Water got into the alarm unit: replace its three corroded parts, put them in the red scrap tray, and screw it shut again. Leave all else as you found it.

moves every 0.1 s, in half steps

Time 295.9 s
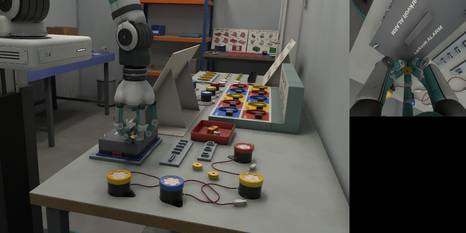C516 R477576462500600500583500444020t500482646i516495646m510514645r489515645l482495646e436423487

R497498501500608500500
R497498501501608498500
R497498501501608498500
R497498501500608500500i488504493m490491493r508490493l514501492
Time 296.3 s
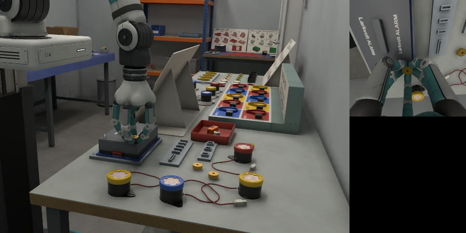C516 R477576462500600500518500402020t500482646i516495646m510514646r489515645l482495646e436423487

R496498502500610500500
R496498502501610498500
R496498502501608498500
R496498502500608500500
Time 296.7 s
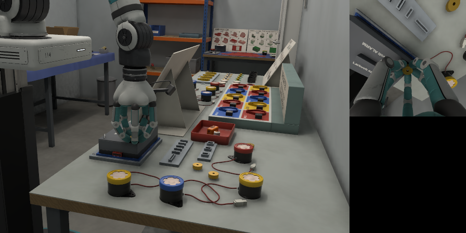C516 R477576461500600500442500418020t500482646i516496646m510514646r489515645l483495645e436423487

R496498502500608500500
R496498502500608500500
R496498502500608500500
R498498503500608500500
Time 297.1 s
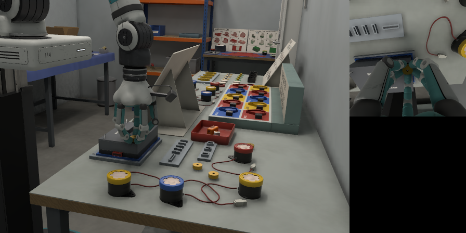C516 R477576461500600499401500484020t500482646i516495646m510514646r490515645l483494645e436423487

R498498503501586498500t500505498i493502497m495495497r504495497l507501497
R498498503501548498500t500501500i500501500m500499500r500500501l501500500
R498498503500518500500t500499500i501500500m500501500r499500500l499500500
Rr499501499
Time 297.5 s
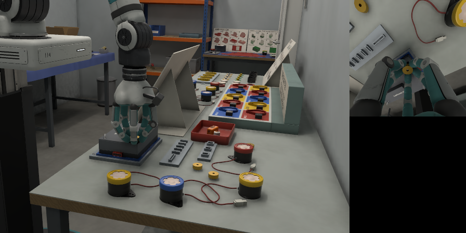C516 R477576462500600500403500525022t500481647i518494647m512515646r489516646l482494646e436423487

Rt500500499i500500499m499501499r499501499l499499499
Rt500499499i500500499m500501499
R497498501t500498499i501500499m501502499r499501500l498499500
R497498501500476500500l499500500
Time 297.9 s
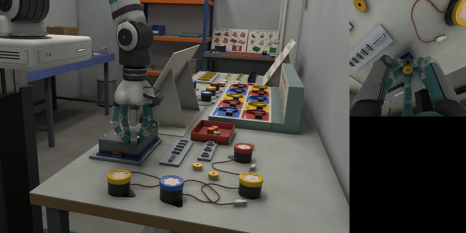C516 R477576462500600500403500524026t500479645i520494646m512517645r488517645l480494645e436423487

R498498499500434500500m500501500
R498498499500402500500l501500500
R498498499500392500500
R497498501500390500500
